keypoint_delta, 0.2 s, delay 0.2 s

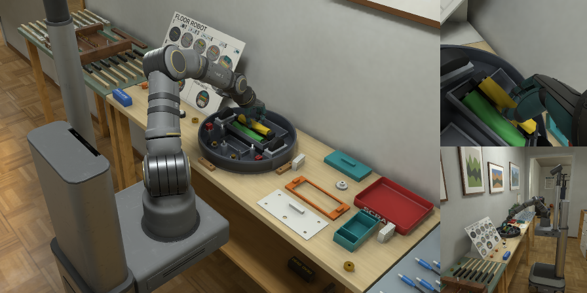R 120 847 1303, 1 100 -3, 76 1 65, 21, tips 13 22 104, 18 54 105, 3 55 106. Base. Camera 922, 0 59 81, 100 -1 0

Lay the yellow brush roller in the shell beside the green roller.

R505503496504500519482500500t501511497i500492498m500496499
